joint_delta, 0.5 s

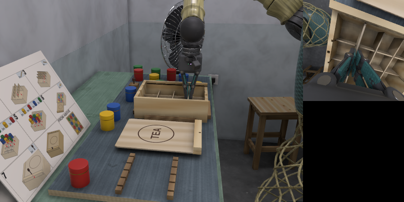R joints 132 35 39 129 -74 -54 1, 563 -142 89, 1 0 -100, 95 -31 1, 3. Torso joints 596. Base. Camera 857 827 469, -14 -91 -38, -99 16 -1

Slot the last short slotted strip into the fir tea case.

R479492491500471518519497 B500500500
